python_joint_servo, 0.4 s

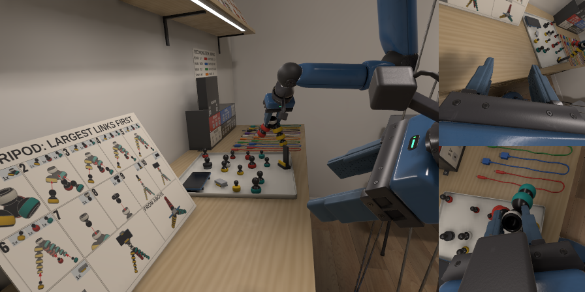R joints 6 -16 112 -42 -84 80, 353 -394 982, 10 -68 -73, -99 -9 -5, 33. L joints 43 3 92 60 -103 118, 449 304 1025, 44 -75 -50, -62 -65 43, 60. Torso joints 845. Base. Camera 589 592 1167, -3 -96 -26, -100 5 -8
right.servo_j([0.108, -0.282, 1.951, -0.729, -1.475, 1.397])
right.gripper.move(0.033)
left.servo_j([0.752, 0.046, 1.604, 1.052, -1.806, 2.052])
left.gripper.move(0.060)
torso.move(0.845)
base.move(0.000, 0.000, 0.000)

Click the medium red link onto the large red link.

right.servo_j([0.057, 0.001, 1.775, -0.536, -1.768, 0.714])
right.gripper.move(0.000)
left.servo_j([0.754, 0.045, 1.604, 1.052, -1.807, 2.050])
